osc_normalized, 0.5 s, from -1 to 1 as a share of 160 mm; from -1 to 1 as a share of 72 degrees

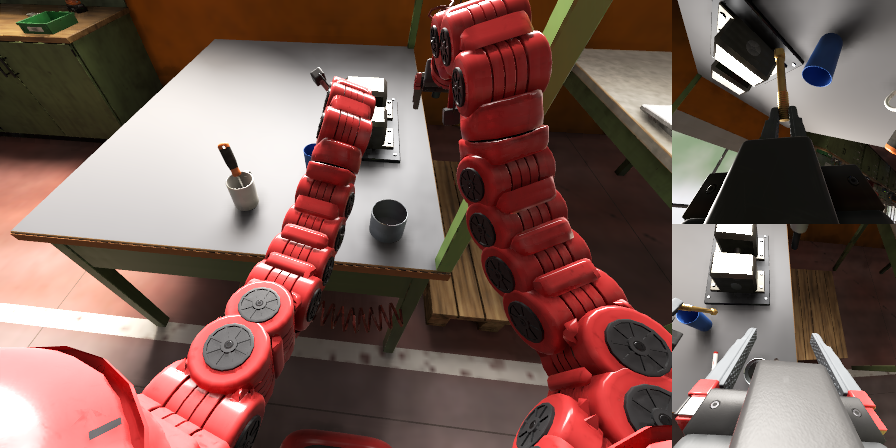R 765 -143 358, 65 -13 -75, -12 -99 7, 80. L 873 96 246, 75 22 -62, -59 66 -47, 13. Camera 162 8 663, 64 7 -77, 11 -99 0

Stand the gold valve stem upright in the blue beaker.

[0.000, 0.000, 0.000, 0.000, 0.000, 0.000, -1.00, 0.129, 0.245, 0.030, 0.303, 0.078, -0.200, 1.00]
